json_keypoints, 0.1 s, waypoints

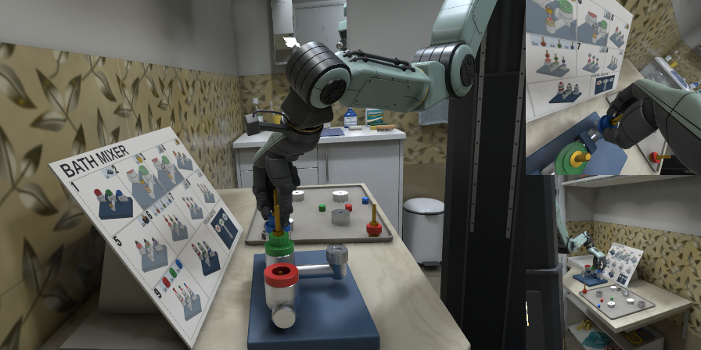R 612 -244 118, 0 0 -100, -48 -88 0, 25, tips 20 34 148, 31 78 150, 7 78 150, -14 52 68. Base. Camera 1104 140 337, -75 -62 -23, -63 78 -7
{"arm": {"points": [612.2, -244.1, 237.8, 623.2, -224.0, 117.9, 601.7, -263.8, 117.8], "thumb": [19.7, 33.8, 148.5], "index": [30.5, 78.4, 149.5], "middle": [7.3, 77.8, 149.7], "ring": [-13.6, 52.2, 67.5]}, "base": [0.0, 0.0, 0.000]}

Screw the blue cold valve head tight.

{"arm": {"points": [612.5, -243.8, 239.3, 609.1, -217.8, 119.4, 615.1, -269.2, 119.3], "thumb": [20.3, 29.9, 148.2], "index": [30.5, 83.3, 149.5], "middle": [7.2, 81.5, 149.7], "ring": [-13.6, 52.2, 67.6]}}
